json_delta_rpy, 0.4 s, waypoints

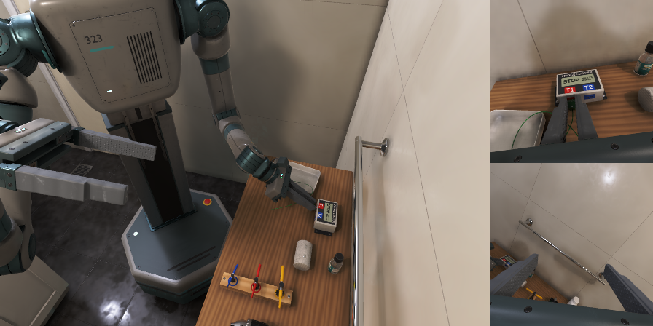R 541 -82 1265, 53 81 -24, 82 -42 38, 128. L 478 380 792, 56 57 -60, 71 -70 0, 15. Camera 864 -80 1566, -61 34 -72, 49 87 -1

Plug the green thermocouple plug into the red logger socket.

{"right": {"position": {"x": 0.4, "y": 0.3, "z": -0.2}}, "left": {"position": {"x": 2.3, "y": 2.8, "z": 0.2}, "rotation": {"roll": 0.4, "pitch": -0.3, "yaw": 0.0}, "grip": 0.00}}
